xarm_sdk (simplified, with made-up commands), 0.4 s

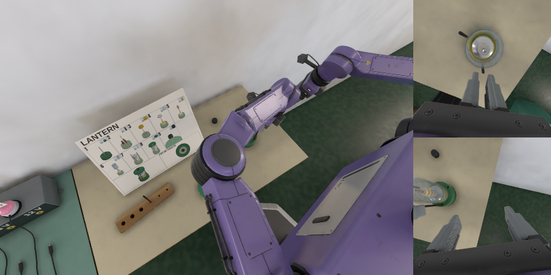R 403 -349 214, 33 7 -94, 21 -98 0, 82. L 406 -179 162, 9 0 -100, 8 -100 1, 16. Base. Camera 249 238 814, 37 -30 -88, -67 -74 -3
right.set_servo_cartesian([402.7, -349.0, 213.8, -180.0, -20.0, 12.1])
right.set_gripper_position(745)
left.set_servo_cartesian([405.7, -179.1, 162.1, 179.7, -5.0, 4.7])
left.set_gripper_position(146)
base.move(0.0, 0.0, 0.0)

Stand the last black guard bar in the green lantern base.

right.set_servo_cartesian([402.6, -349.0, 213.9, -180.0, -20.0, 12.1])
left.set_servo_cartesian([419.9, -98.6, 200.8, 180.3, -4.5, 5.5])
